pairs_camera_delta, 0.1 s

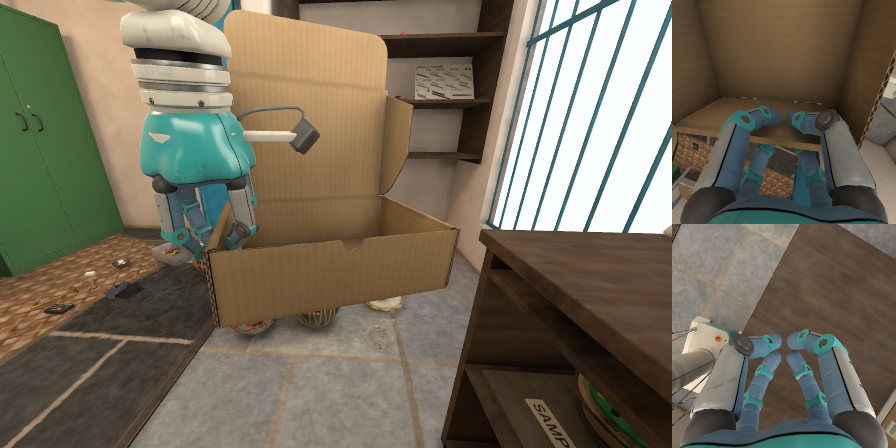R 404 -50 241, -18 70 69, 91 39 -15, 13, tips 0 -13 123, 13 0 123, 0 13 123, -13 0 123. L -118 21 247, -6 87 50, 88 28 -38, 11, tips 0 12 122, 13 0 122, 0 -12 122, -12 0 123. Base. Head -5 21. Camera 204, 0 -94 -35

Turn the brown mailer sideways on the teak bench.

R: position x=+0 y=+1 z=+2 rotation rx=-0.2 ry=+0.0 rz=+0.0 grip=+1 thumb thumb_x=+0 thumb_y=+0 thumb_z=+0 index index_x=+0 index_y=+0 index_z=+0 middle middle_x=+0 middle_y=+0 middle_z=+0 ring ring_x=+0 ring_y=+0 ring_z=+0 | L: position x=+1 y=+0 z=+2 rotation rx=-0.1 ry=+0.0 rz=-0.2 grip=-11 thumb thumb_x=+0 thumb_y=-15 thumb_z=-9 index index_x=-22 index_y=+3 index_z=-14 middle middle_x=+0 middle_y=+21 middle_z=-13 ring ring_x=+22 ring_y=+3 ring_z=-14 | base forward=+0 left=-1 turn_left=+2.9
